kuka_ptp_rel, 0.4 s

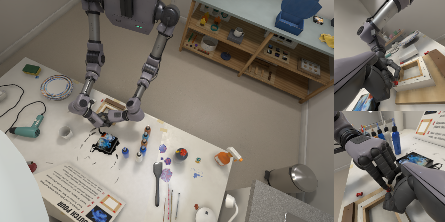R joints 34 -10 53 42 -82 -20, 529 0 785, -54 48 -69, 76 63 -15, 11, tips 15 28 108, 22 65 110, 5 43 74, -11 40 66, -27 37 59. L joints 21 -9 78 52 -82 -76, 530 5 810, 9 -42 -90, -18 88 -43, 0, tips 21 -44 80, 20 -45 124, 5 -44 74, -11 -40 66, -27 -38 60. Torso joints 462. Base. Camera 959 331 1914, -47 1 -88, -23 96 14

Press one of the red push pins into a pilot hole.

R: PTP_REL {A1 -0.13, A2 -0.03, A3 0.18, A4 -0.03, A5 -0.06, A6 0.05}
R: GRIP(11.7)
L: PTP_REL {A1 -0.21, A2 -0.05, A3 -0.69, A4 0.04, A5 0.53, A6 -0.70}
L: SET_index({index_x 0.5, index_y -0.5, index_z 1.0})
